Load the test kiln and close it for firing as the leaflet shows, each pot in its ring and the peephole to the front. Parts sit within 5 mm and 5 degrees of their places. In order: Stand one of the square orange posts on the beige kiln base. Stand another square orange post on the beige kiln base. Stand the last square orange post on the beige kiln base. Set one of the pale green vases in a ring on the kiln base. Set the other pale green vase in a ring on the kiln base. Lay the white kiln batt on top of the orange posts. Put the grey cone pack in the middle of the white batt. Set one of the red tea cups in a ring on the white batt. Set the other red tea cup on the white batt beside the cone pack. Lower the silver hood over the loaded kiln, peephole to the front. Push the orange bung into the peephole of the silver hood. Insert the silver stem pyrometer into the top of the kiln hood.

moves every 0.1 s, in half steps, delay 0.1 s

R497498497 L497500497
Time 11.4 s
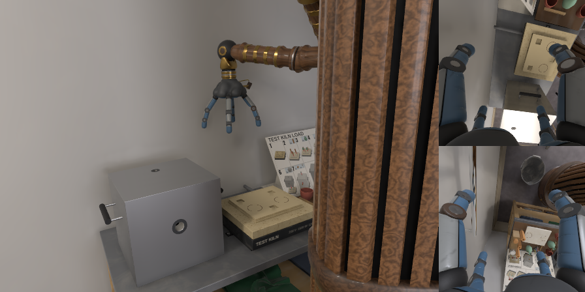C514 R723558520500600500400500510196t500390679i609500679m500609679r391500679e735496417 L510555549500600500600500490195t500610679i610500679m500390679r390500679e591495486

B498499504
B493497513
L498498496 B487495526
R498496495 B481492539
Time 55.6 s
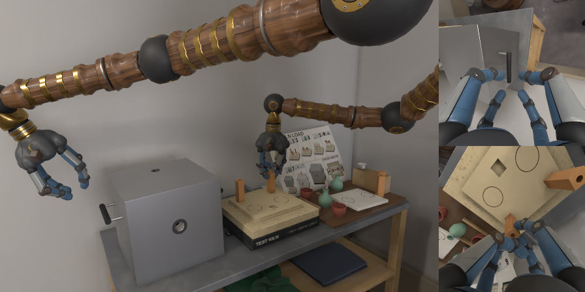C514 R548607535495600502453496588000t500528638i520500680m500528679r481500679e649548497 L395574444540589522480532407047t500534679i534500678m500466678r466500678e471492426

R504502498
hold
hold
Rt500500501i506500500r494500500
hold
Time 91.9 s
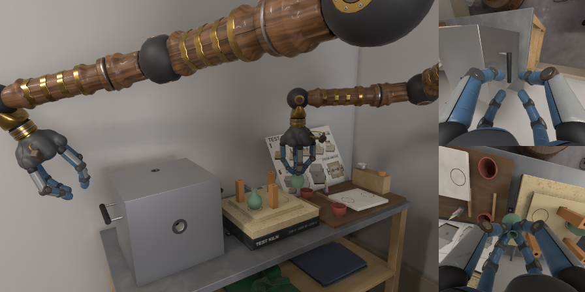C514 R568602527501600500400501509013t500484678i517500679m500517679r484500679e669527510 L395574444540589522480532407047t500534679i534500678m500466678r466500678e471493426

R428506438501492502500e428508502
R450518457
R475526478498498501500
R494520492
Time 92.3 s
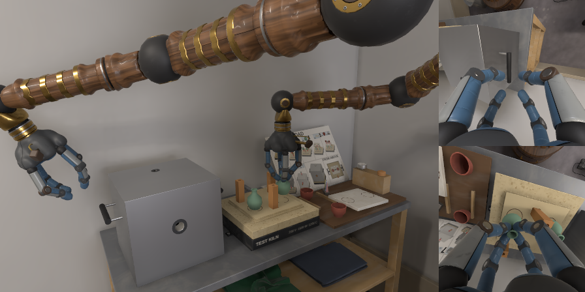C514 R555604516501600500400501504013t500484678i517500679m500517679r484500679e659529510 L395574444540589523480532407047t500534679i534500678m500466678r466500678e471492426

Ri479499487m501480488r521501487
R504498500501500502500
R504498498
hold
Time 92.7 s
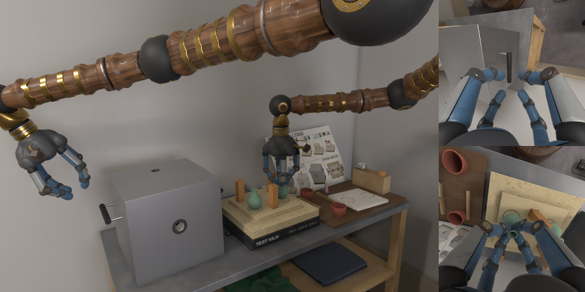C514 R554606515500600500400500504013t500484678i517500679m500517679r484500679e658530509 L395574444540589522480532407047t500534679i534500678m500466678r466500678e471493426

R502504499
R503508501
R505510502
R505510502
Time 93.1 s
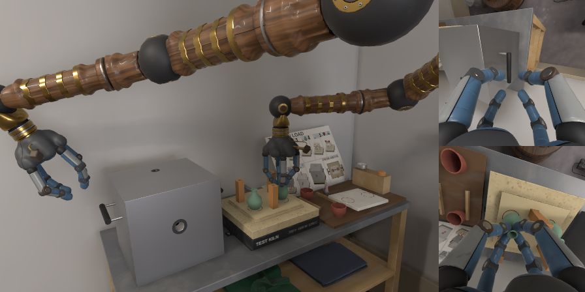C514 R554607515500600500400500504013t500484678i517500679m500517679r484500679e658531509 L395574444540589523481532407047t500534679i534500678m500466678r466500678e471493425

R504508500
R504508498
R504506498
R502498499
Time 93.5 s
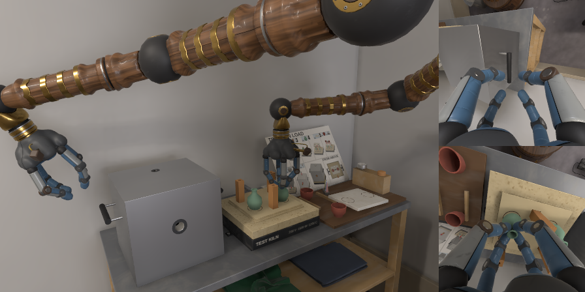C514 R554609516500600500400500504013t500484679i517500679m500517679r484500679e658532508 L395574444540589522480532407047t500534679i534500678m500466678r466500678e471493426

hold
hold
hold
hold
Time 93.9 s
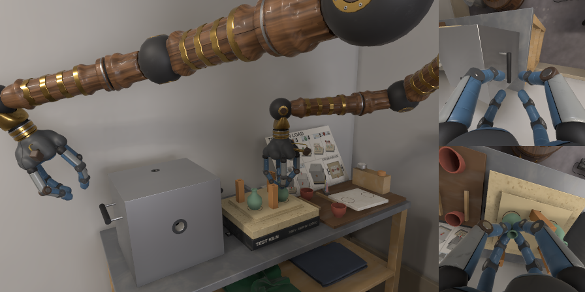C514 R554609516500600500400500504013t500484679i517500679m500517679r484500679e658532508 L395575444540589522481532407047t500534679i534500678m500466678r466500678e471493425

hold
Rt500512493i481499489m501482489r519501489
Rt500506497i491500496m501491496r509500496
Rt500499500i501500500m500501500r499500500
hold
Rt500498500i502500500m500501500r498500500
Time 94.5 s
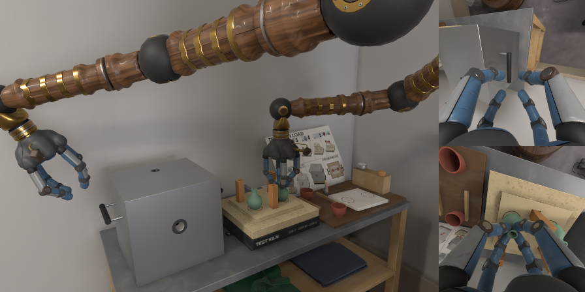C514 R554609516500600500400500504015t500483679i518500679m500518679r484500679e658532508 L395574444540589522480532407047t500534679i534500678m500466678r466500678e471493425

Rt500498499i502500499m500502499r498500499
Rt500496499i504500499m500504499r496500499
Rt500491500i509500500m500509500r490500500
Ri507500501
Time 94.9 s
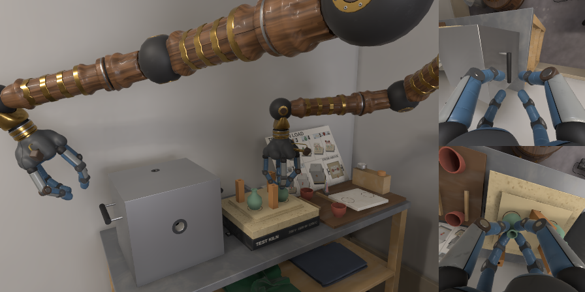C514 R554609516500600500400500504023t500479678i521500678m500521678r480500678e658532508 L395574444540589522480532407047t500534679i534500678m500466678r466500678e471493425

Ri505500501m500505501
hold
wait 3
R504500500
R506500499
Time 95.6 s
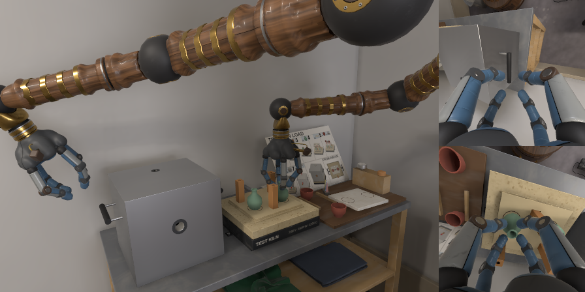C514 R554609516500600500400500504036t500472679i527500679m500528679r472500679e658532508 L395574444540589522480532407047t500534679i534500678m500466678r466500678e471493425

hold
hold
R502482499
R502462499
